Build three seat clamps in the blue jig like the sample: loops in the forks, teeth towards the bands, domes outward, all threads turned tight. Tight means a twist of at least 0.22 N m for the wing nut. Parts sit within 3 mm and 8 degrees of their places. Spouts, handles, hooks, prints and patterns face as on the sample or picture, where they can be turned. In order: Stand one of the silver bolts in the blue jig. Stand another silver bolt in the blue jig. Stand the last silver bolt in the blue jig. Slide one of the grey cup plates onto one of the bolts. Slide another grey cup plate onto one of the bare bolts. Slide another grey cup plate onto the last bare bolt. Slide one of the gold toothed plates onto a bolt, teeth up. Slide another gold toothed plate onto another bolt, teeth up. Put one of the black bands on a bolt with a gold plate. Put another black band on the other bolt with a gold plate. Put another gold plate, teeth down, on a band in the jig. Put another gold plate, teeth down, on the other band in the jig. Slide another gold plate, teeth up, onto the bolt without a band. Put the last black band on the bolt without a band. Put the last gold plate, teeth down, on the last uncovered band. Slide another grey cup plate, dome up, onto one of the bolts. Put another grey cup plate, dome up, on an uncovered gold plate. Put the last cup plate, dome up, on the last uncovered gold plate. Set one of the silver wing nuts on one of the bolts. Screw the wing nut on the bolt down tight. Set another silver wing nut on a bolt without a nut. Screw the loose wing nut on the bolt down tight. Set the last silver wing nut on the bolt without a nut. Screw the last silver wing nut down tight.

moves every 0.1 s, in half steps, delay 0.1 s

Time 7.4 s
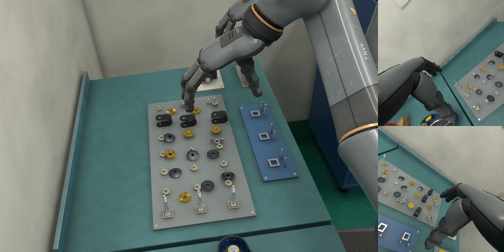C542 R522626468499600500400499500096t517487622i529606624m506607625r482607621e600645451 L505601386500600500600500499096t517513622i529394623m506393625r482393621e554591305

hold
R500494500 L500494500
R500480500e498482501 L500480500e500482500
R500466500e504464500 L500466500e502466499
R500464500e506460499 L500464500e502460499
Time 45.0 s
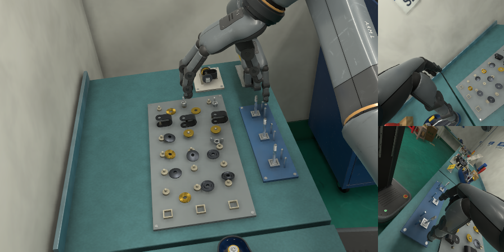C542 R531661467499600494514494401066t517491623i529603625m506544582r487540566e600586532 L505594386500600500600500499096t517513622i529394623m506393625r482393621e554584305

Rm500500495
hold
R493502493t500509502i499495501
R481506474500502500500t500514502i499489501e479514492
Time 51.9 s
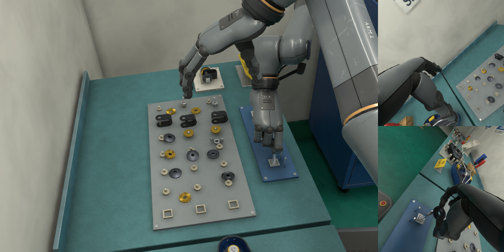C542 R533666416491600501497500400015t517524608i526567609m506545565r487542558e584610514 L505594386500600500600500499096t517513622i529394623m506393625r482393621e554584305

R506508499
R496506498
R496506498500500500500
R499504498
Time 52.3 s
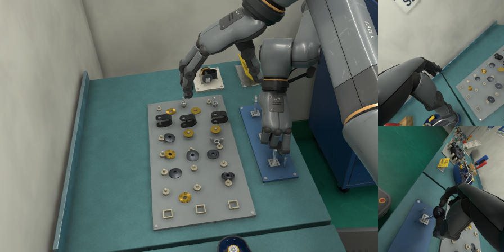C542 R535668416487599501497501400015t517524608i526567609m506545565r487542558e587612514 L505594386500600500600500499096t517513622i529394623m506393625r482393621e554584305

R502504499
R500504500
R500504500
hold
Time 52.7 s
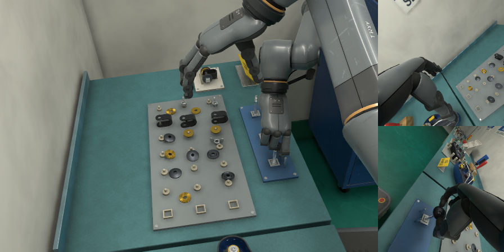C542 R535669415487599501497501400015t517524608i526567609m506545565r487542558e587612514 L506594386500600500600500499096t517513622i529394623m506393625r482393621e554584305

hold
hold
R494508501502500485500
R489516502502500473500
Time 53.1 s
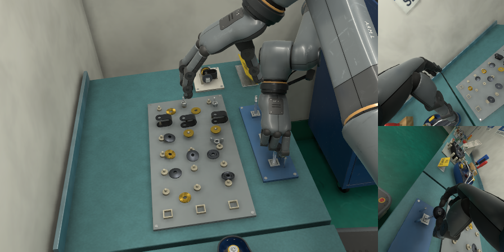C542 R535670416491600502497502400015t517524608i526567609m506545565r487542558e585612514 L506594386500600500600500499096t517513622i529394623m506393625r482393621e554584305

R491518501501500476500
R497520499
R501528502
R506542501501500502500
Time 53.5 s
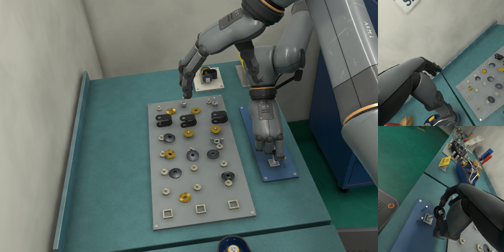C542 R534672415502600502497502400015t517524608i526567608m506545565r487542558e581611512 L505594386500600500600500499096t517513622i529394623m506393625r482393621e554584305

R503542501499500506500
R502532499499500506500t502503498
R503526501499500506500
R504518500499500506500
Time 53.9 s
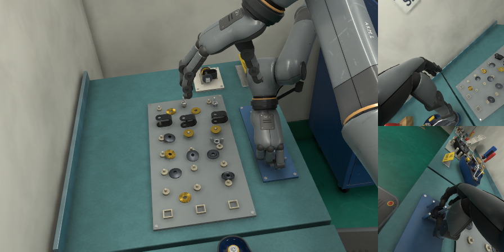C542 R534681416499600502497502400015t518524608i526566609m506545565r487542558e584614510 L505594386500600500600500499096t517513622i529394623m506393625r482393621e554584305

R503512501
R499508498
hold
R501502497
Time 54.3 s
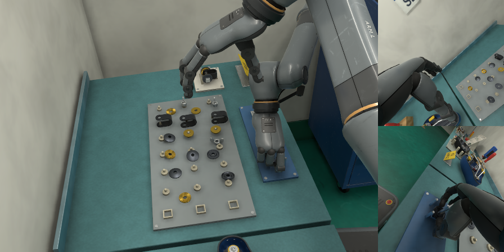C542 R534683416497600502497502400015t518524608i526567609m506545565r487542558e585615510 L505594386500600500600500498096t517513622i529394623m506393625r482393621e554584305

hold
hold
R500500500
hold
hold
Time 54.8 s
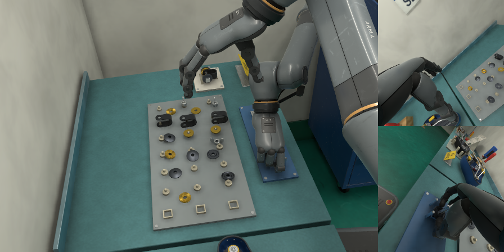C542 R535683416497600502497502400015t518524608i526567609m506545565r487542558e585615510 L505594386500600500600500498096t517513622i529394623m506393625r482393621e554584305

hold
hold
hold
hold
hold
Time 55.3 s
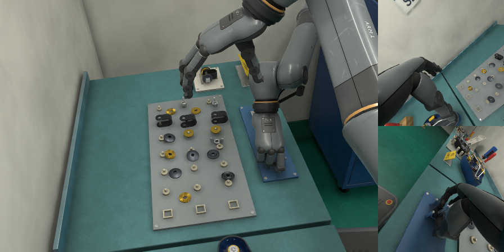C542 R535683416497600502497502400015t518524608i526567609m506545565r487542558e585615510 L505594386500600500600500499096t517513622i529394623m506393625r482393621e554584305

Rt500502499i500497499
Rt500501500i500499500
Rt500499500i500501500
Rt500498500i500502500
Rt500497500i500503500
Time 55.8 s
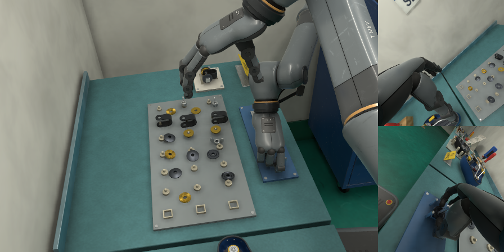C542 R535683416497600502497502400016t518523608i526568609m506545565r487542558e585615510 L505594386500600500600500499096t517513622i529394623m506393625r482393621e554584305

Rt500496500i500505500m500500502r500500501
Rt500495500i501506500m500499505r500499505
Rm500499507r500499505
Rm500500506r500499505
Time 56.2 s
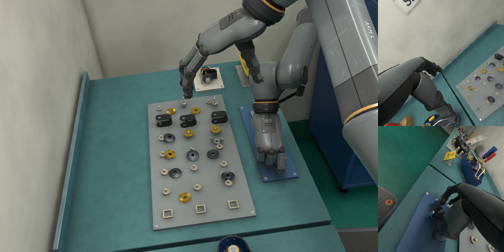C542 R535683416497600502497502400024t518518608i526574609m506544570r487541562e585615510 L505594386500600500600500499096t517513622i529394623m506393625r482393621e554584305

Ri500501500m500500504r500499504
Rm500500503
Rr500500502
R500494500
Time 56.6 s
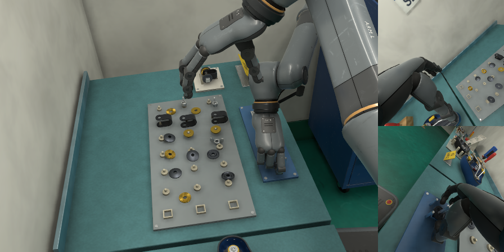C542 R534683416497600502497502400025t518517608i527575609m506544574r487540566e585615510 L505594386500600500600500499096t517513622i529394623m506393625r482393621e554584305

R500478500
R494464499500502500500
R475456497497510499500
R456460497494518499500
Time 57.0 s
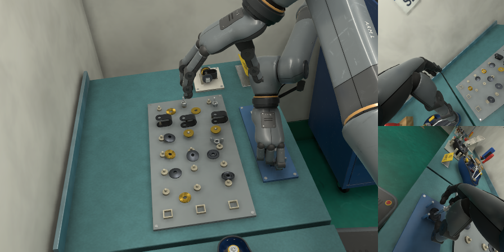C542 R532677416497600501494501400026t518517608i527575609m506544575r487540566e584613511 L506594386500600500600500499096t517513622i529394623m506393625r482393621e554584305

R448474497492528498500
R447490495490538499500
R453500496489544497500
R459502495489544497500
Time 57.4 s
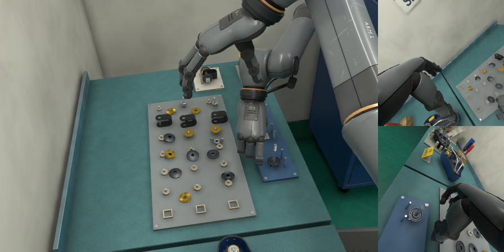C542 R521673415499600494469494405026t518517608i527575609m506544575r487540566e585616509 L505594386500600500600500499096t517513622i529394623m506393625r482393621e554584305

R463504497489544497500
R460504497488544496500
R460506497487542494500
R460506497487542494500
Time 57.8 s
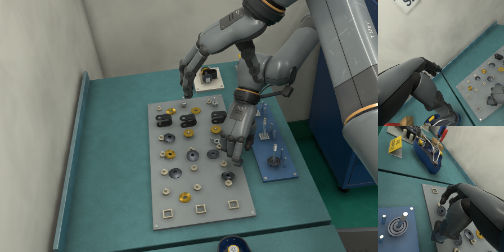C542 R514674414499599487444489418026t518517608i527575609m506544575r487540566e589622505 L506594386500600500600500499096t517513622i529394623m506393625r482393621e554584305

R457506496489542493500
R456506497489540493500
R455506495491536494500
R460506497492528495500
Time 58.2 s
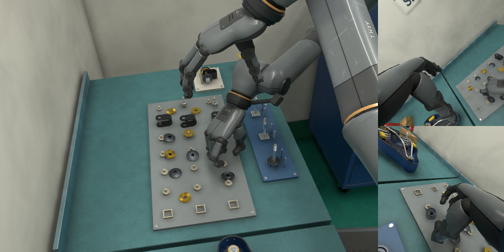C542 R504675413500597477419486442026t518517608i527575609m506544575r487540566e593630494 L506594386500600500600500499096t517513622i529394623m506393625r482393621e554584305

R476504499496514498500
R493502500
hold
hold
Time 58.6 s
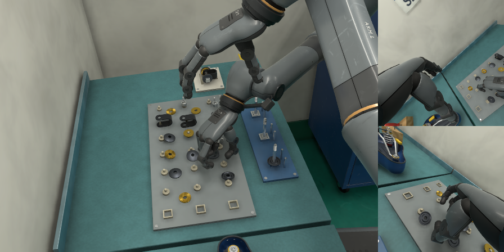C542 R500676412500597475416486448026t518517608i527575609m506544575r487540566e593631491 L505594386500600500600500499096t517513622i529394623m506393625r482393621e554584305

R509510492498500501500
R517520485496500500500
R520530483494500499500
R515534483496502500500
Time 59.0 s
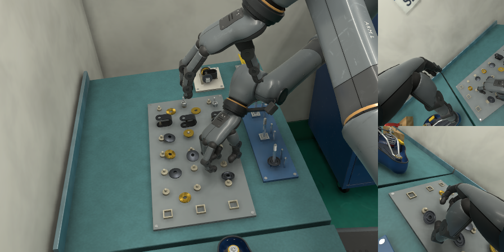C542 R503679410499596473416485448026t518517608i527575609m506544575r487540566e595632491 L505594386500600500600500499096t517513622i529394623m506393625r482393621e554584305

R510530486496502500500
R505522492
R501512497
hold
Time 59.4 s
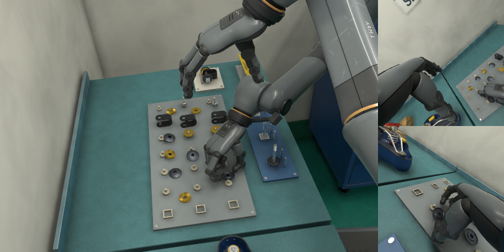C542 R505685408499596471415484449026t518517608i527575609m506544575r487540566e597633488 L505594386500600500600500499096t517513622i529394623m506393625r482393621e554584305

hold
R500500500
Rt500503500i500497500
Rt500506500i500495500
Ri500495500
Ri500495500
Ri500495500
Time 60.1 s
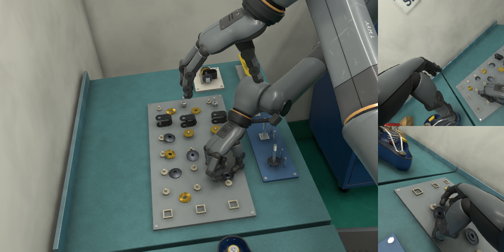C542 R504685408499596471415484449018t518522608i526570609m506544575r487540566e597633488 L505594386500600500600500499096t517513622i529394623m506393625r482393621e554584305

Rt500502500i500495500
Rt500498499i500499499
Rt500501499i500498499m500500499r500500499
Rt500502499i500498499m500500497r500500497
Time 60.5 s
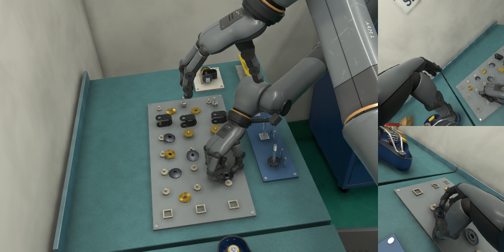C542 R504684408499596471415484449016t518522608i526566609m506544575r487540566e597633488 L505594386500600500600500499096t517513622i529394623m506393625r482393621e554584305

Rt500503499i500497499
Rt500502499i500497499m500500497r500500497
Rm500500497r500500497
Rm500500497r500501498
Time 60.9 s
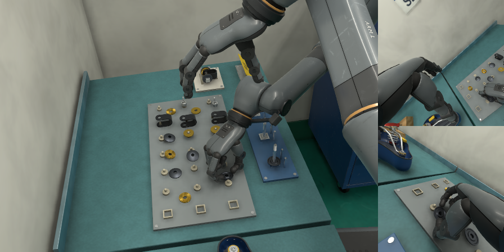C542 R504684408499596471415484449016t517523608i526567609m506544570r487540562e597633488 L506594386500600500600500499096t517513622i529394623m506393625r482393621e554584305

hold
R500498500
R500496500
R500494500
R500492500
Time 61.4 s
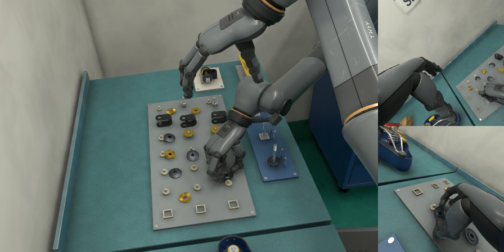C542 R504684408499596471415484449016t517523608i526567609m506544569r487541561e597633488 L505594386500600500600500499096t517513622i529394623m506393625r482393621e554584305

R500486500
R502478503501496502500
R510466515502486503500
R519462531504474507500
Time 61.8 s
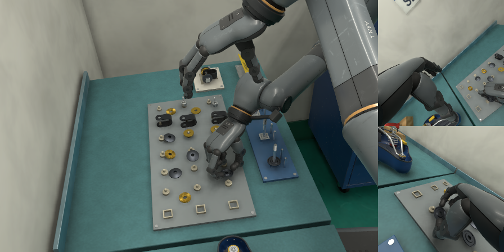C542 R505681408499596471416484448016t517523608i526567609m506544569r487541561e597633489 L505594386500600500600500499096t517513622i529394623m506393625r482393621e554584305

R524466542507464507500
R527474547508458509500
R528480544508458509500
R525482541510458508500i500496498m500500499r500500499
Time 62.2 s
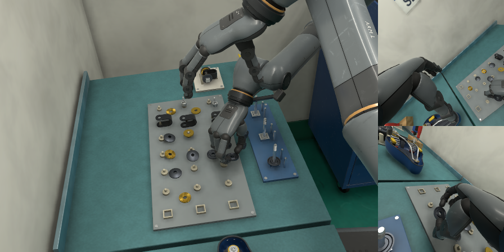C542 R509674416499597476432482429016t517523608i526567609m506544569r487541561e593624504 L505594386500600500600500499096t517513622i529394623m506393625r482393621e555584305

R524482539511458507500t501502499i500495498
R524480539511458507500m500501498r500501498e476444541
R525480541513458506500m500501498r500501498
R525480541513458506500t500503499
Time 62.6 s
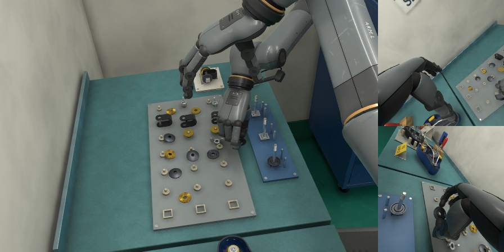C542 R515670426499599485461486409016t518523608i526567609m506544567r487542560e587608517 L505594386500600500600500499096t517513622i529394623m506393625r482393621e555584305

R528480544514458503500m500500499r500500499
R530480547514460503500
R528480544512468504500
R523484537508476502500
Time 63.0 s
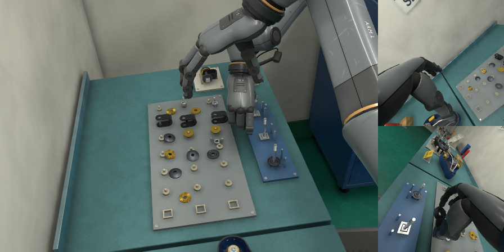C542 R521666436498600495489495401016t517523608i526567609m506545566r487542558e586598523 L505594386500600500600500499096t517513622i529394623m506393625r482393621e555584305

R513490520504488500500t501502499
R504496507i500496499
Rt501501499i500497499m500500501r500500501
Rm500500502r500499502
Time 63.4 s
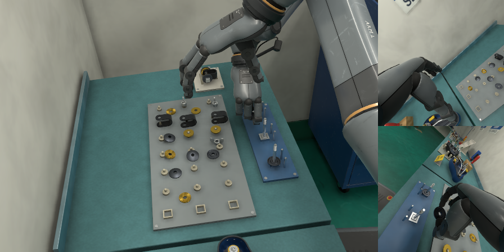C542 R524664440498600498497498400016t518523608i526567609m506545566r487542558e586596524 L506594386500600500600500499096t517513622i529394623m506393625r482393621e554584305

R503500501
R520502502501500502500t500501499
R536504505
R542510507
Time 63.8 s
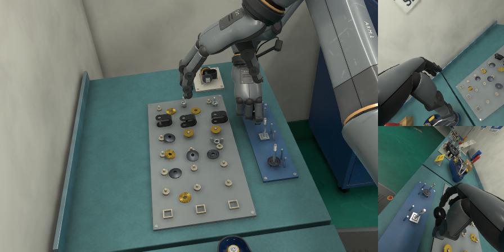C542 R526665440497600498497498400016t518523608i526567609m506545568r487541560e589595526 L505594386500600500600500499096t517513622i529394623m506393625r482393621e555584305

R538512504501498502500
R523510502
R506508499
R498506497
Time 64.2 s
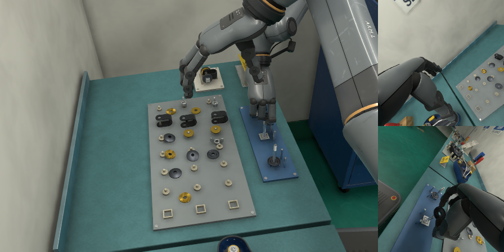C542 R533667441496600499497499400016t518523608i526567609m506545568r487541560e592595527 L506594386500600500600500499096t517513622i529394623m506393625r482393621e554584305

R498506497
R499504498
R500504500
R500504500
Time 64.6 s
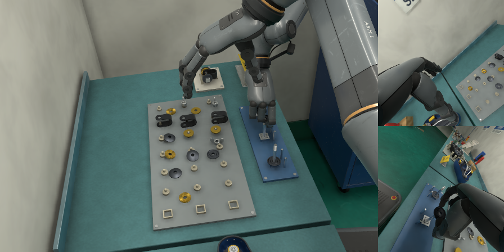C542 R532668441496600499497499400016t518523608i526567609m506545568r487541560e592595527 L505594386500600500600500499096t517513622i529394623m506393625r482393621e554584305

R500504500
hold
R501500502
hold
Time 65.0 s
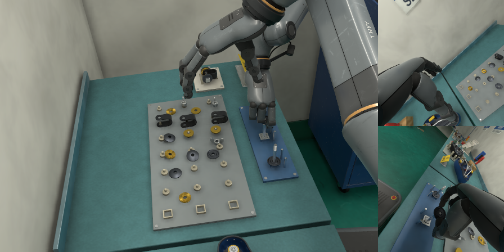C542 R532669441496600499497499400016t518523608i526567609m506545568r487541560e592596526 L505594386500600500600500499096t517513622i529394623m506393625r482393621e554584305

hold
R497508499501500494500
R496516498502500492500
R496520498500500493500
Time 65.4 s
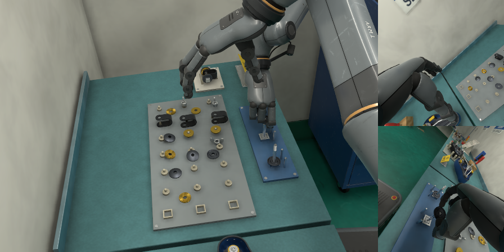C542 R532670441499600499497499400016t518523608i526567609m506545568r487541560e591597525 L506594386500600500600500499096t517513622i529394623m506393625r482393621e554584305

R497522499
R501526502
R503534501501500502500
R504536500500502504500
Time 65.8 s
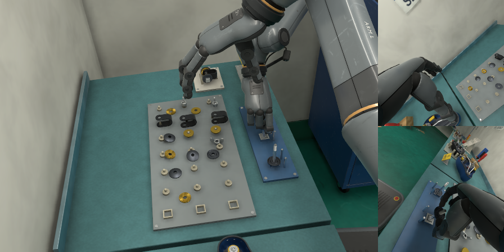C542 R532675441501600499497499400016t518523608i526567609m506545568r487541560e590600524 L505594386500600500600500499096t517513622i529394623m506393625r482393621e554584305

R503532501499502506500
R503526501499500506500
R502518499
R502512499499500503500
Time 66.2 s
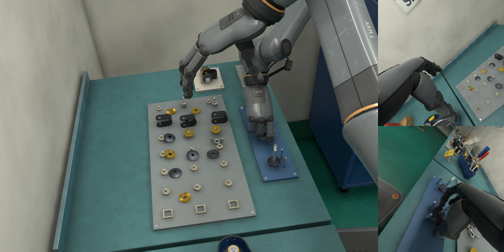C542 R532682441498600499497499400016t518523608i526567609m506545568r487541560e592602523 L505594386500600500600500499096t517513622i529394623m506393625r482393621e554584305

R500508500
hold
hold
hold
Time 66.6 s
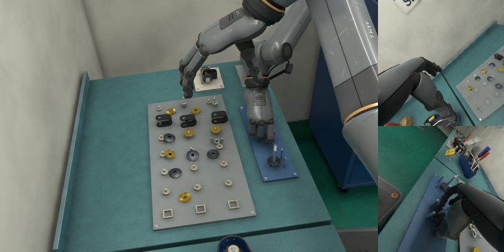C542 R532683441497600499497498400016t518523608i526567609m506545568r487541560e592603523 L505594386500600500600500499096t517513622i529394623m506393625r482393621e554584305

Ri500499499
Rt500499500i500499500
Ri500501500
Rt500498500i500502500
Rt500497500i500503500
Rt500497500i500504500
Rt500496500i501507500m500499503r500499503
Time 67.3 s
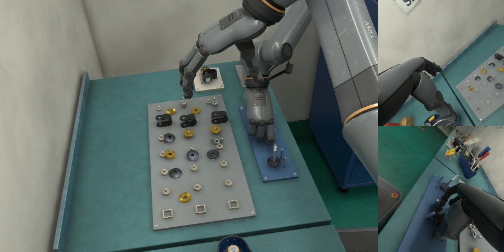C542 R532683441497600499497499400019t518521608i526568609m506545568r487541560e592603523 L505594386500600500600500499096t517513622i529394623m506393625r482393621e554584305

Rt500498500m500499505r500499505
Rm500500505
Ri500501500m500500504r500500503
Rr500500502
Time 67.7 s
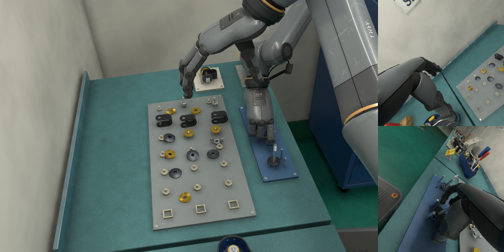C542 R532683441497600499497498400025t518517608i527575609m506544573r487540565e592603523 L505594386500600500600500499096t517513622i529394623m506393625r482393621e555584305

hold
R500490500
R500470500
R485456498500494500500
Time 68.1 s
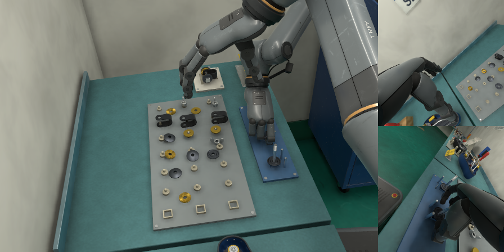C542 R532680441497600499497498400025t518517608i527575609m506544574r487540566e592601523 L505594386500600500600500499096t517513622i529394623m506393625r482393621e555584305

R456454494500486500500
R434466485502474499500
R427484470502458499500
R432498463502448499500
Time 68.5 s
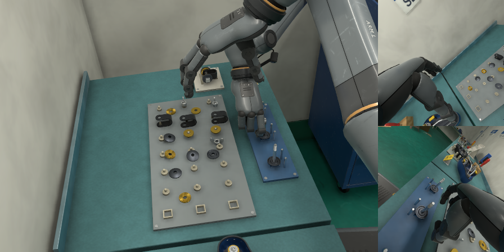C542 R520673438497600499516499401025t518517608i527575609m506544574r487540566e579602518 L506594386500600500600500499096t517513622i529394623m506393625r482393621e554584305

R439504463500446500500
R444504464500446500500
R446504463500446500500
R442506461500446500500
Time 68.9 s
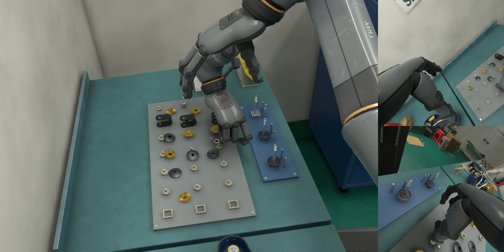C542 R508674429498600498554499416025t518517608i527575609m506544574r487540566e561604501 L506594386500600500600500499096t517513622i529394623m506393625r482393621e554584305

R437508459500446500500
R441506462501454502500
R449504468501466502500
R467504481501480502500
